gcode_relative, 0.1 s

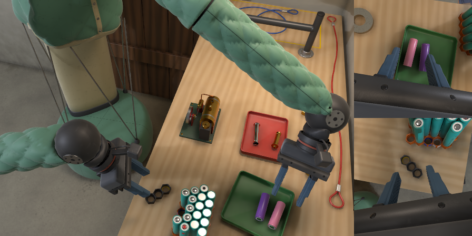R 815 -75 85, 25 50 -83, 91 -41 2, 48. L 1007 205 86, 31 -51 -81, -83 -56 4, 48. Camera 1182 -189 777, -56 31 -77, 48 88 0

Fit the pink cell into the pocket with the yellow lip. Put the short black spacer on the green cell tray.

T1 G91 G1 X1.8 Y1.1 Z-4.6 A0.1 B0.4 C0.3 S47.7
T2 G91 G1 X3.0 Y-3.6 Z-3.0 A0.8 B-0.2 C-1.0 S47.9
